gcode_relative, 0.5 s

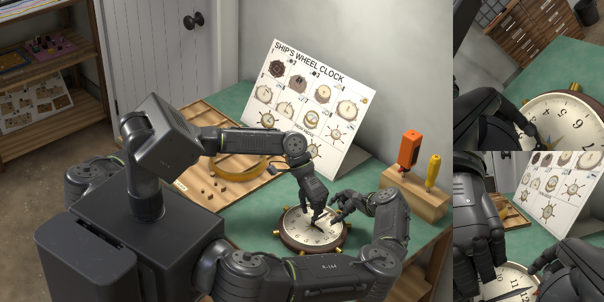R 600 -136 866, -39 54 -75, 81 59 0, 39, tips 12 4 104, 13 75 105, 5 37 62, -8 34 56, -18 33 50. L 552 -92 870, 1 0 -100, 26 97 1, 10, tips 13 -23 104, 13 -55 105, 5 -37 62, -8 -34 56, -18 -33 49. Base. Camera -530 -652 2054, 61 48 -63, 61 -79 -1

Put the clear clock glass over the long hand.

T1 G91 G1 X-15.1 Y-26.4 Z2.2 A0.2 B-0.2 C-11.8 S39.9
T2 G91 G1 X-1.3 Y1.7 Z2.9 A-0.1 B0.0 C1.3 S10.7
T2 M100 (little) 0.3 0.0 1.1
